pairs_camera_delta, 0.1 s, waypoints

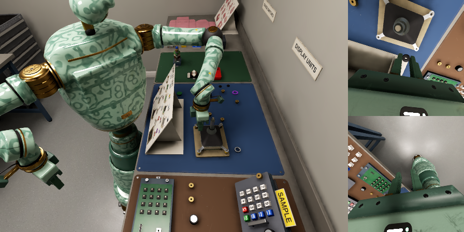R -384 217 651, 5 70 71, -87 -32 38, 25. L 118 45 908, 5 69 72, 8 72 -69, 20. Base. Camera 848, -5 -70 -71

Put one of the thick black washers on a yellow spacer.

R: position x=-1 y=+1 z=+0 rotation rx=+0.4 ry=+0.1 rz=+0.1 | L: position x=+0 y=+77 z=+10 rotation rx=-0.4 ry=+0.0 rz=-0.2 grip=-4 | base forward=+0 left=+0 turn_left=+0.0
